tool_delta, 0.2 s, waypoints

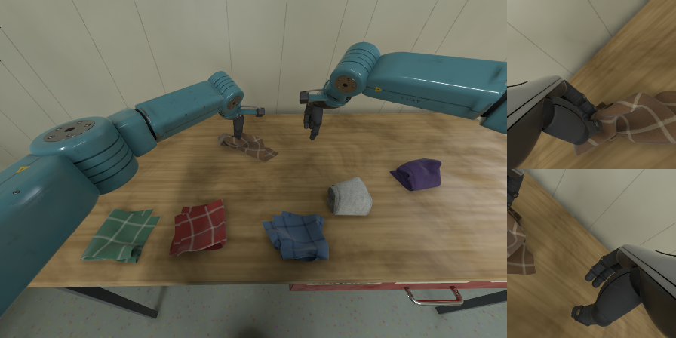R 173 305 473, 0 100 0, 0 0 100, 44, tips 15 17 124, 21 76 126, 5 76 125. L -52 367 532, 1 100 1, 1 1 -100, 0, tips 16 -45 121, 20 -57 126, 5 -54 124. Base. Head 0 45. Camera 1228, 0 71 71, 100 0 0

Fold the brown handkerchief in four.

R500500500500500500501t500500500i499500500m500501500 L489509488499500500500t504471484i499526488m500509495 B500500500
